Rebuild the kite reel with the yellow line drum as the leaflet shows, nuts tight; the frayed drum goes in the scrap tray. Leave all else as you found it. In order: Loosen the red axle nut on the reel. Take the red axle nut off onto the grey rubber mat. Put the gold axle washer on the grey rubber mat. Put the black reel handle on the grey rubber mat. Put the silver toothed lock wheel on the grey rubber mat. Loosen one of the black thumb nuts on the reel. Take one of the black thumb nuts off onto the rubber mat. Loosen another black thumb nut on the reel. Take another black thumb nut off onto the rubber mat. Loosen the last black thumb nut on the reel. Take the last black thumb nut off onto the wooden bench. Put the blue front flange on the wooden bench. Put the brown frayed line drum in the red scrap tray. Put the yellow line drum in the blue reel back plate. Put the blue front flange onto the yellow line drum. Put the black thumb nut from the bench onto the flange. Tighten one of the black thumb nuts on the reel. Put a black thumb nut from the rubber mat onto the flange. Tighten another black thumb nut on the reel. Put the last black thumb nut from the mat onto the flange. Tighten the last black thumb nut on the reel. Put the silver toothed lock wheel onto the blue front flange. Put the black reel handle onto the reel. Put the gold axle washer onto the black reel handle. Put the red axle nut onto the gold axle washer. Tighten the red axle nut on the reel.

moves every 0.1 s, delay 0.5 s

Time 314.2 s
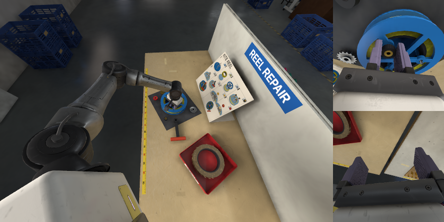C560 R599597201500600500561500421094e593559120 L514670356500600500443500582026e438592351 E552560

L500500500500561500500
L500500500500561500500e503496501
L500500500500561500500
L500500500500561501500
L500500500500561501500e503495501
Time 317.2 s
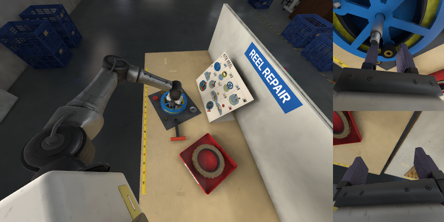C560 R599597201500600500561500421094e593559120 L514670356500600500597500477036e440588352 E552560

L500500500500439501500
L500500500500438500500
L500500500500439500500e499503499
L500500500500439500500
L500500500500439500500
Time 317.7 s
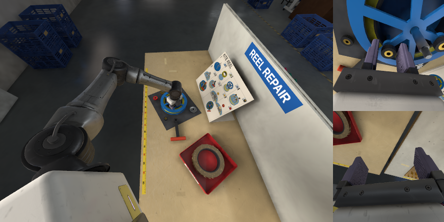C560 R599597201500600500561500421094e593559120 L514670356500600500564500577036e439589351 E552560

L500500500500438500500
L500500500500438500500e499503499
L500500500500439500500
L501500500500439500500
L500500500500439500500
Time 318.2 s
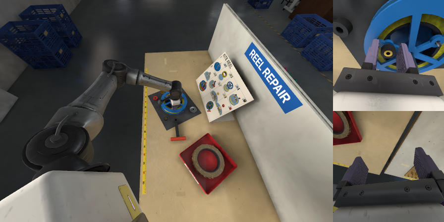C560 R599597201500600500561500421094e593559120 L514670356500600500460500592036e439592351 E552560

L500500500500439500500e499503499
L500500500500439500500
L500500500501438500500
L499501499500442500500
L500500499500463500500e500501500
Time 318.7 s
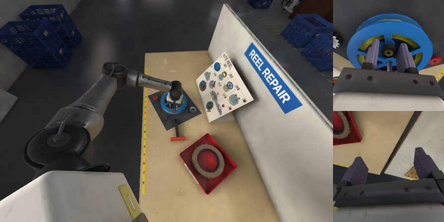C560 R599597201500600500561500421094e593559120 L514670356500600500400500505036e438595350 E552560

L500500501500486500500
L501499501
hold
hold
hold
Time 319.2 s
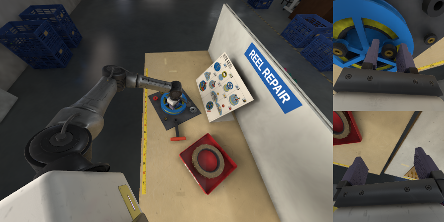C560 R599597200500600500561500421094e593559120 L514670355500600500447500415036e437597349 E552560

L500500500500500500463
hold
hold
hold
hold
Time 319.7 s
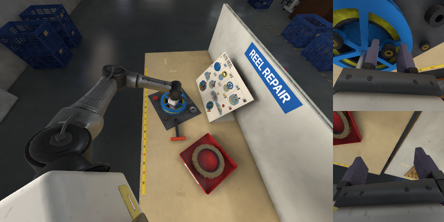C560 R599597201500600500561500421094e593559120 L514670356500600500451500413036e437596349 E552560

hold
L500500500500513500500
L500500500500536500500
L500500500500554500500
L500500500500560500500
L500500500500561500500e503494502
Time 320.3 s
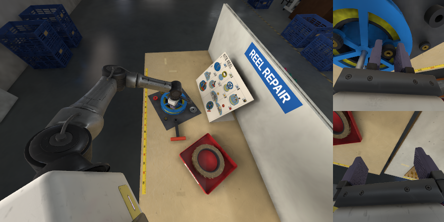C560 R599597201500600500561500421094e593559120 L514670356500600500451500413027e437596349 E552560

L500500501500561500500
L500500501500561500500
L500500501500560500500e503494502
L500500500500560500500
L500500500500561500500
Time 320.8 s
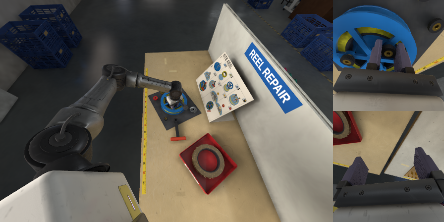C560 R599597201500600500561500421094e593559120 L514670356500600500408500462027e437596349 E552560

L500500500500561500500
L500500500500561500500e502496501
L500500500500561500500
L501500500500561500500
L500500500500561500500e504494502
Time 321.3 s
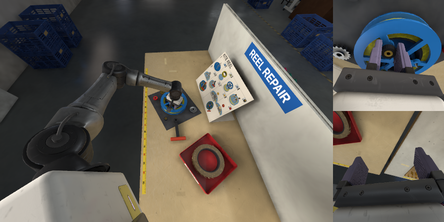C560 R599597201500600500561500421094e593559120 L514670356500600500423500564027e438593351 E552560

L500500500500561500500
L500500500500561500500
L500500500500560500500
L500500500500560500500
L500500500500561500500e503495501
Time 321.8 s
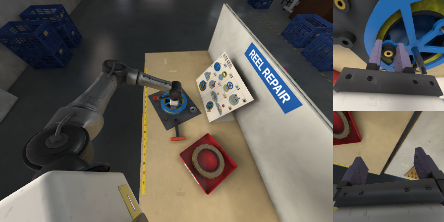C560 R599597201500600500561500421094e593559120 L514670356500600500522500597027e439591351 E552560

L500500500500561500500
L500500500500561500500
L500500500500561500500e502496501
L500500500500561500500
L500500500500548500500
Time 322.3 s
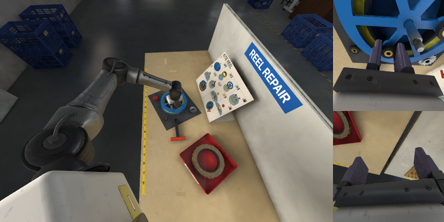C560 R599597201500600500561500421094e593559120 L514670356500600500597500525027e440589351 E552560

L500500500500524500500
L500500500500507500500
hold
hold
L500500500500500500510
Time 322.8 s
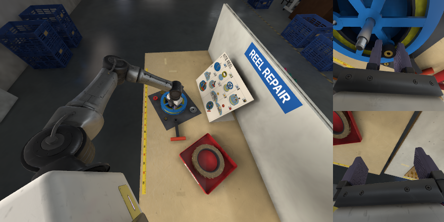C560 R599597201500600500561500421094e593559120 L514670356500600500559500419027e441587352 E552560

hold
hold
hold
hold
hold
L500500500500487500500
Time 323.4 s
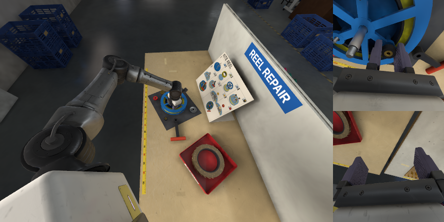C560 R599597201500600500561500421094e593559120 L514670356500600500548500413027e441587352 E552560

L500500500500463500500e501500500
L500500500500446500500
L500500500500440500500
L500500500500439501500
L500500500500439500500e500502500
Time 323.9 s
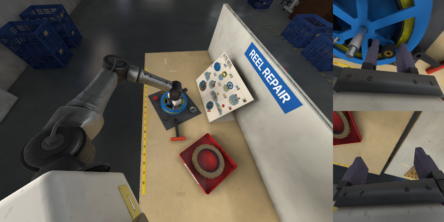C560 R599597201500600500561500421094e593559120 L514670356500600500550500413037e441587352 E552560

L501500500500439500500
L500500500500439500500
L500500500500440500500
L500500500500440500500
L500500500500439500500e498503499
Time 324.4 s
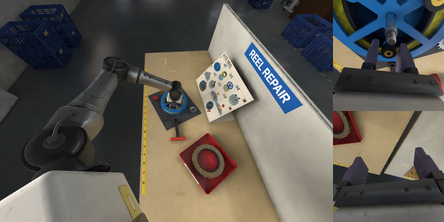C560 R599597200500600500561500421094e593559120 L514670356500600500600500504037e440588352 E552560

L500500500500439500500
L500500500500439500500
L500500500500439501500e499503499
L500500500500439501500
L501500500500440500500
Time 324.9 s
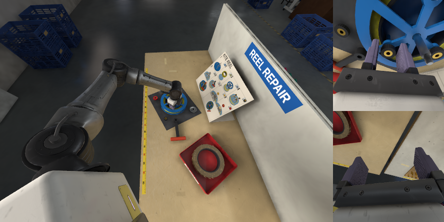C560 R599597201500600500561500421094e593559120 L514670356500600500552500585037e439590351 E552560

L500500500500440500500e498503499
L499500500500439500500
L500500500501439500500
L500501500501440500500e498504499
L500500499500440500500
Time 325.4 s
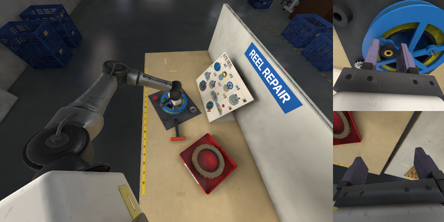C560 R599597201500600500561500421094e593559120 L514670356500600500448500585037e439592351 E552560

L500499500500439500500
L500500500500439500500
L500501500500439500500e499503499
L500500500500453500500
L500499501500476500500
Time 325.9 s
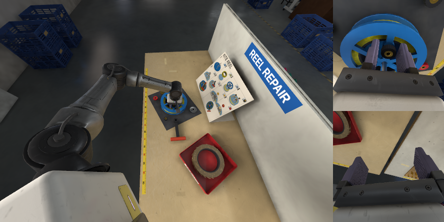C560 R599597200500600500561500421094e593559120 L514670356500600500400500493037e438594350 E552560

L500500500500493500500
hold
hold
L500500500500501500463
hold
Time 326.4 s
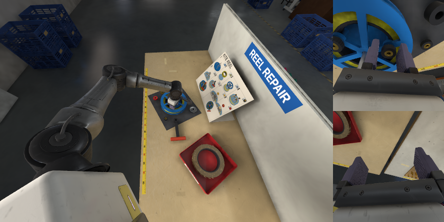C560 R599597201500600500561500421094e593559120 L514670356500600500449500414037e437596349 E552560

hold
hold
hold
hold
L500500500500512500500
